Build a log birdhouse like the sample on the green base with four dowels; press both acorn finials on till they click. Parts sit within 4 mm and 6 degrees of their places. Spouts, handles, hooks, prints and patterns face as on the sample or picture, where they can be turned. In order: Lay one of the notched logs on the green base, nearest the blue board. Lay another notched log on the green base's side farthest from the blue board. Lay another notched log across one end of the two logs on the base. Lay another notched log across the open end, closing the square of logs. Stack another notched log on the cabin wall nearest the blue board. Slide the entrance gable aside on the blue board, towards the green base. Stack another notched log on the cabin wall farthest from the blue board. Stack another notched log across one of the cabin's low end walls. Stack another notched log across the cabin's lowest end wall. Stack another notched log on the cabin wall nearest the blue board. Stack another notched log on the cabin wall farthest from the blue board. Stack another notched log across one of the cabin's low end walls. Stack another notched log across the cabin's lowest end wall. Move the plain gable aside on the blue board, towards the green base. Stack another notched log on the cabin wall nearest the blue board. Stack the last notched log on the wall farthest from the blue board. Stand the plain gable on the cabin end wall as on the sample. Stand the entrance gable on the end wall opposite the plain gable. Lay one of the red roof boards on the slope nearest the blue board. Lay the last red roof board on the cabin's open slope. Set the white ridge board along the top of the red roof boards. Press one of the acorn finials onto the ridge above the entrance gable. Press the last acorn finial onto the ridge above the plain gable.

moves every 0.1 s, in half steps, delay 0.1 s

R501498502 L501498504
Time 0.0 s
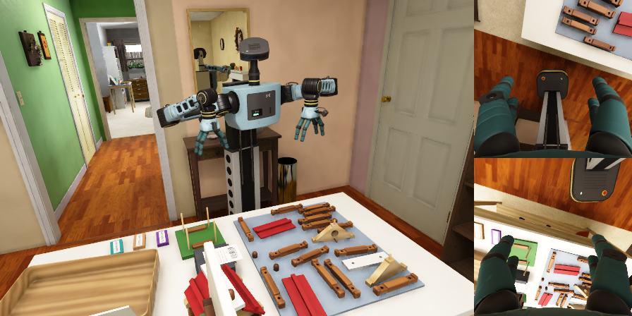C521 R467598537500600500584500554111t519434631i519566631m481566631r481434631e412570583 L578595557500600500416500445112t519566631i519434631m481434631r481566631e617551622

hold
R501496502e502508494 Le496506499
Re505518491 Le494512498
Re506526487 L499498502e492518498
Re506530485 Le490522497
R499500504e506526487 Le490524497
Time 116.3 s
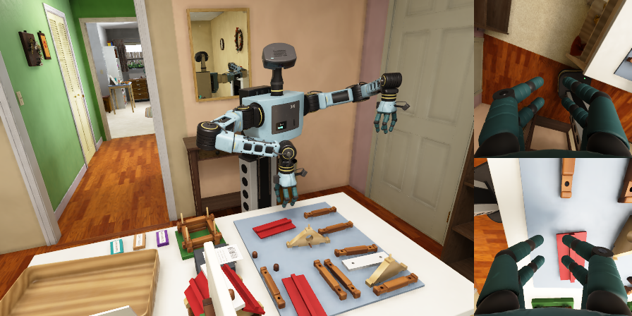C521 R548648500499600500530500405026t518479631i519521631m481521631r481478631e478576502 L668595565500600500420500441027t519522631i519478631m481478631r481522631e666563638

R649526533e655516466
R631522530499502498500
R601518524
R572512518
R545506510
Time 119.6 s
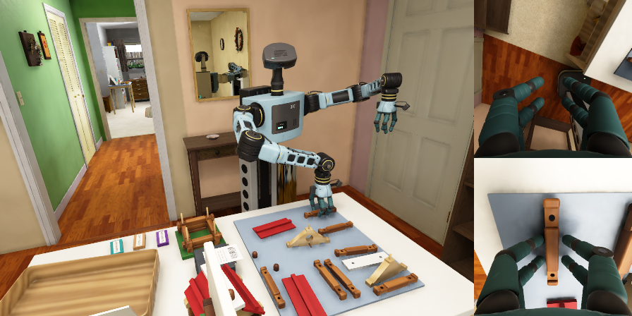C521 R580663504500600500528500404026t518479631i519521631m481521631r481478631e507584498 L668595565500600500420500441027t519522631i519478631m481478631r481522631e666563638

Rt500505500i500496500m500495500r500504500
Rt500505500i500496500m500495500r500504500
Rt500501499i500498500m500495500r500504500
Rt500502499i500499500m500499500r500501500
Rt500514494i500480492m500481492r500519492
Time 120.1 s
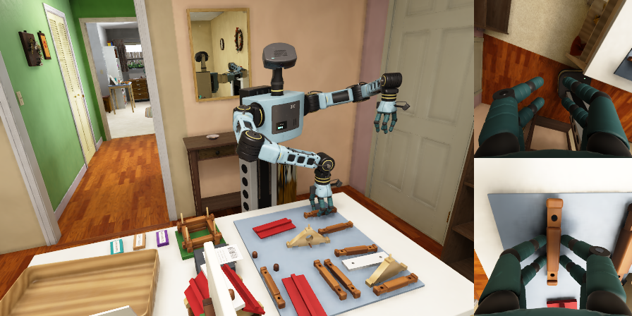C521 R580663504500600500528500404018t518484631i519518631m481516631r481483631e507584498 L668595565500600500420500441027t519522631i519478631m481478631r481522631e665563638

Rt500525487i500464479m500465478r500535479
Rt500532480i500455466m500456465r500544467
hold
R498496501t500530482r500542468
R496484501i500456466
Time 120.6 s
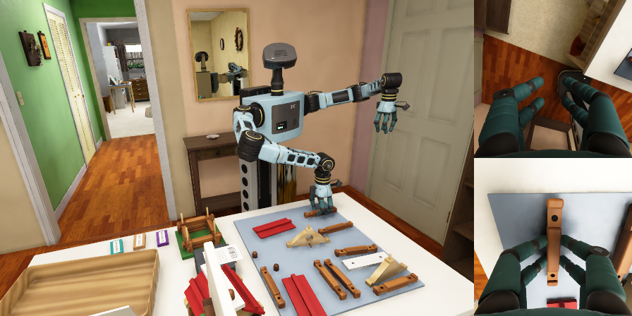C521 R580663504500600500528500404013t518487630i519516631m481515631r481485630e507584498 L668595565500600500420500441027t519522631i519478631m481478631r481522631e665563638

R488468499
R456456488
R416448474500498500500e418468498
R380450460e378462505
R357452454
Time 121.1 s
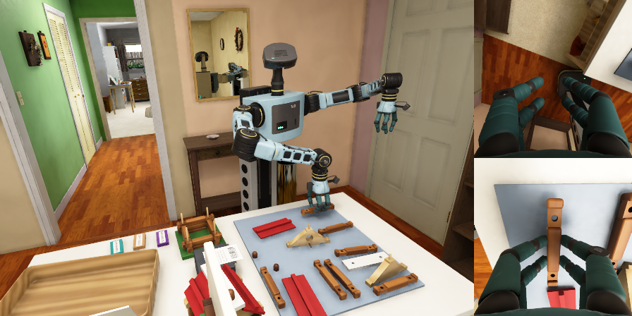C521 R572656502500600500528499404013t518487630i519516631m481515631r481485630e495579498 L668595565500600500420500441027t519522631i519478631m481478631r481522631e666563638

R345456453502498501500
R343456452
R341458452501496502500
R342458450
R339458451499496502500
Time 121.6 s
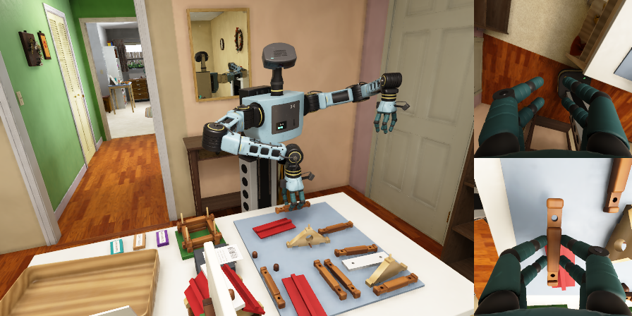C521 R542647492501600500530500405013t518487630i519516631m481515631r481485630e465575508 L668595565500600500420500441027t519522631i519478631m481478631r481522631e665563638

R339458451
R339458451
R339460451499498502500
R337464451e437502584
R338470449499496502500e449504577
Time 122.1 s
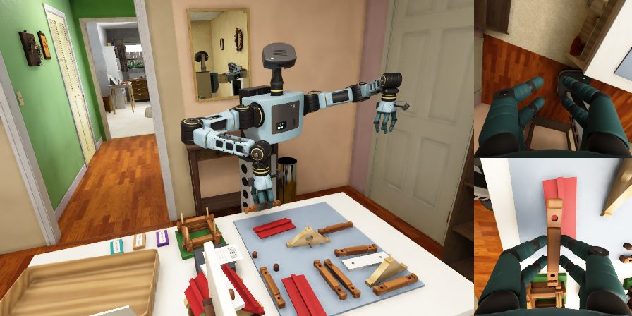C521 R510639482501600500532500405013t518487630i519516631m481515631r481485630e446574527 L668595565500600500420500441027t519522631i519478631m481478631r481522631e666563638

R335478450e460506570
R335486450499496502500e470506556
R337494451e480506540
R343498452
R360498459499498504500
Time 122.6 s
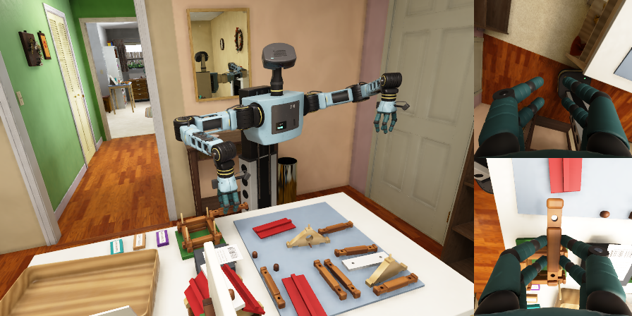C521 R475636470501600500534500406013t518487630i519516631m481515631r481485630e440575538 L668595565500600500420500441027t519522631i519478631m481478631r481522631e666563638

R381498465t500529483i500456465
R411498475499498504500
R440498483499498502500
R465498492
hold
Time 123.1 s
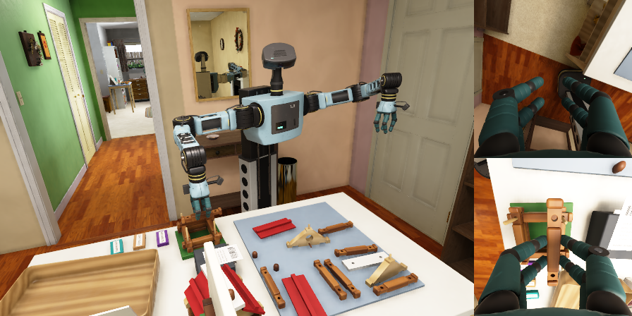C521 R459636465501600500535500406013t518487630i519516630m481515631r481485630e439574539 L668595565500600500420500441027t519522631i519478631m481478631r481522631e666563638

hold
hold
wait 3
R501498502
R503498503
hold
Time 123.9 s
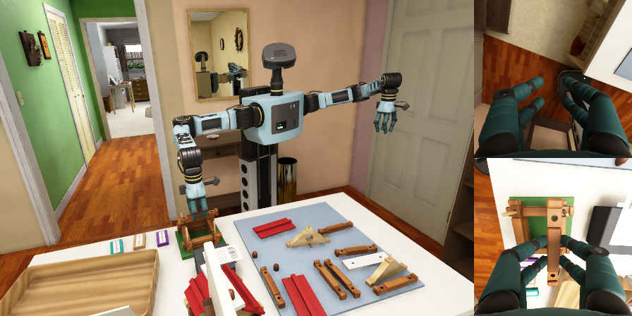C521 R457636465500600500535500406013t518487630i519516630m481515631r481485630e439574539 L668595565500600500420500441027t519522631i519478631m481478631r481522631e666563638

hold
hold
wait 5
R505502491500498500500
R508506479
R511510474500496500500t500528484m500457465
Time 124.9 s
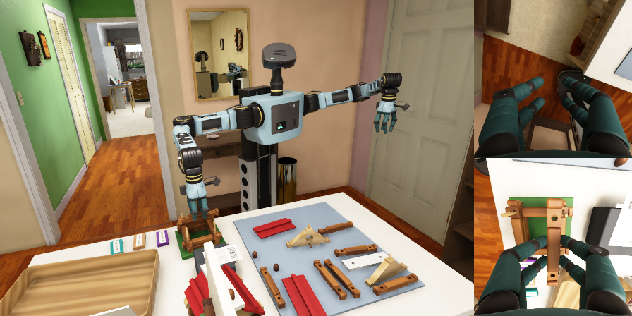C521 R458636464500600500536500407013t518487630i519516630m481515631r481485630e440574538 L668595565500600500420500441027t519522631i519478631m481478631r481522631e666563638

R511514474
R507518483
R504522493
R500532500
R499542502
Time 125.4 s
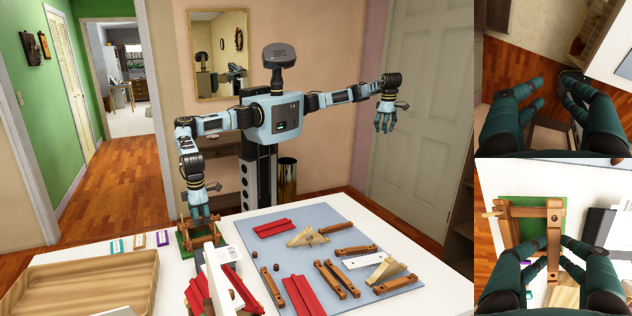C521 R459640460500600501537500407013t518487630i519516630m481515630r481485630e442574534 L668595565500600500420500441027t519522631i519478631m481478631r481522631e666563638

R499554502
R499560502
R499554504
R501542504
R501524504
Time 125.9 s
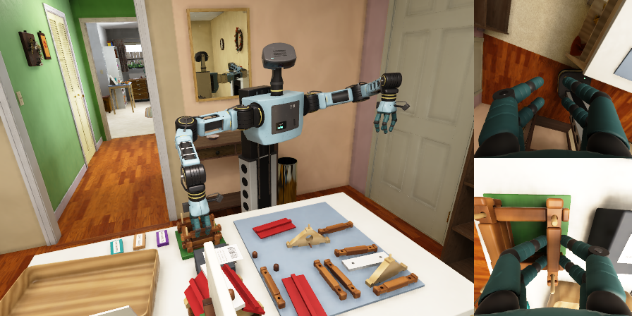C521 R459651460500600501537501407013t518487630i519516630m481515630r481485630e443574531 L668595565500600500420500441027t519522631i519478631m481478631r481522631e665563638

hold
R499502502
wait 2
Rt500522489i500464476m500464476r500534478
Rt500508497i500486494m500486494r500513494
Rt500499500i500501500m500501500r500499500
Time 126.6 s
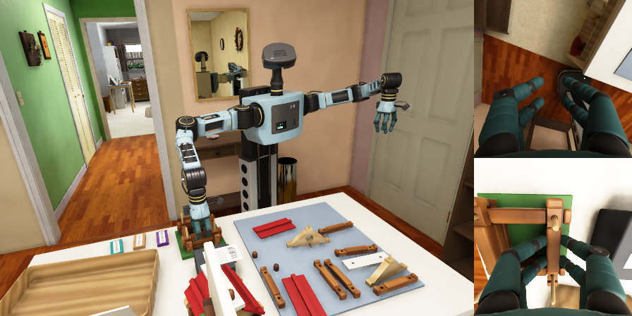C521 R459653460500600500537500407014t518486630i519516631m481515631r481485630e443574531 L668595565500600500420500441027t519522631i519478631m481478631r481522631e666563638

R499500502t500497500i500503500m500503500r500497500
Rt500497500i500504500m500504500r500497500
hold
hold
Rt500498500m500502500r500499500
Rt500497500r500498500
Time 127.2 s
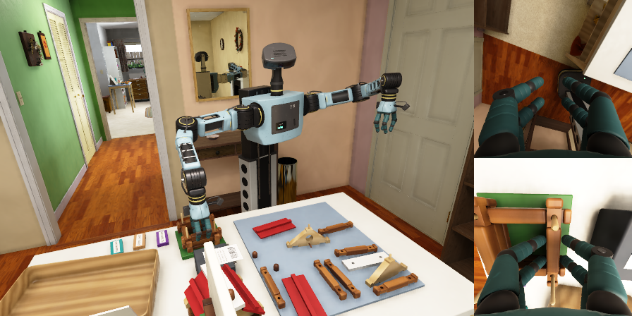C521 R459653460500600500537500407022t518482630i519521631m481520631r481481630e443574531 L668595565500600500420500441027t519522631i519478631m481478631r481522631e666563638

hold
R499496502t500498501r500498501
R499484502
R501464502i500501500m500501500
R503428503e494506515
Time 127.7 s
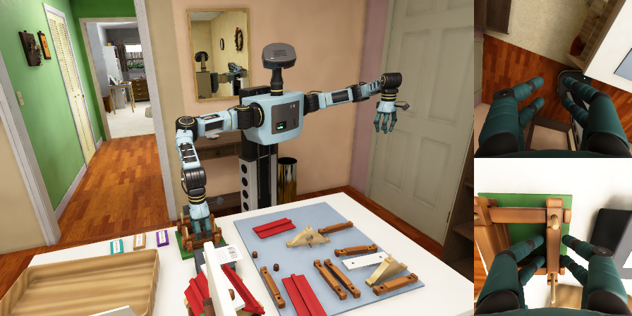C521 R459650460500600500537500407026t518479631i519521631m481521631r481478631e443574532 L668595565500600500420500441027t519522631i519478631m481478631r481522631e665563638

R513400506
R554406509
R599432517500502500500
R638462520
R658482523500504500500
